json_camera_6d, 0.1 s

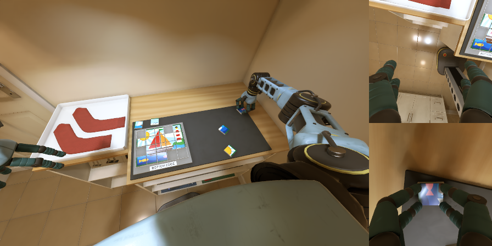R 379 -93 801, 0 58 82, 43 74 -52, 30, tips 19 -23 130, 19 24 130, -19 24 130, -19 -23 130. L -421 124 338, 0 58 82, 93 -30 21, 112, tips 19 66 131, 19 -66 131, -19 -66 131, -19 66 131. Base. Camera 631, 0 -58 -82
{"right": {"position": [0.379, -0.093, 0.801], "rotation": [0.901, -0.353, 0.252, 0.433, 0.737, -0.518], "gripper": 0.030, "thumb": [0.019, -0.023, 0.130], "index": [0.019, 0.024, 0.130], "middle": [-0.019, 0.024, 0.130], "ring": [-0.019, -0.023, 0.130]}, "left": {"position": [-0.421, 0.124, 0.338], "rotation": [-0.369, -0.758, 0.538, 0.930, -0.300, 0.214], "gripper": 0.112, "thumb": [0.019, 0.066, 0.131], "index": [0.019, -0.066, 0.131], "middle": [-0.019, -0.066, 0.131], "ring": [-0.019, 0.066, 0.131]}, "base": [0.000, 0.000, 0.000]}

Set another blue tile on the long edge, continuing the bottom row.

{"right": {"position": [0.378, -0.093, 0.801], "rotation": [0.901, -0.352, 0.252, 0.433, 0.737, -0.519], "gripper": 0.014, "thumb": [0.019, -0.017, 0.129], "index": [0.019, 0.016, 0.129], "middle": [-0.019, 0.016, 0.129], "ring": [-0.019, -0.015, 0.129]}, "left": {"position": [-0.421, 0.124, 0.339], "rotation": [-0.369, -0.758, 0.538, 0.930, -0.301, 0.213], "gripper": 0.112, "thumb": [0.019, 0.066, 0.131], "index": [0.019, -0.066, 0.131], "middle": [-0.019, -0.066, 0.131], "ring": [-0.019, 0.066, 0.131]}, "base": [0.000, 0.000, 0.000]}
